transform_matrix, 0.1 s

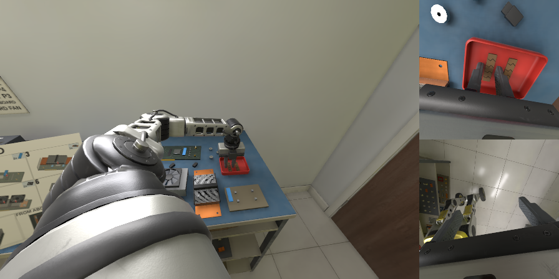R 280 -356 1143, 0 0 -100, 0 -100 0, 110. L 426 424 869, 0 0 -100, 88 -48 0, 24. Base. Head 57 36. Camera 88 74 1361, 44 68 -58, 84 -54 0
right matrix: 1.000 0.000 0.000 0.280 0.000 -1.000 0.000 -0.356 0.000 0.000 -1.000 1.143; gripper: 0.110
left matrix: 0.481 0.877 0.003 0.426 0.877 -0.481 -0.005 0.424 -0.002 0.005 -1.000 0.869; gripper: 0.024
base: 0.000 0.000 0.000
head: 1.000 0.620

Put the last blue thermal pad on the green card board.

left matrix: 0.567 0.824 0.003 0.424 0.824 -0.567 -0.005 0.421 -0.002 0.005 -1.000 0.883
head: 0.997 0.620
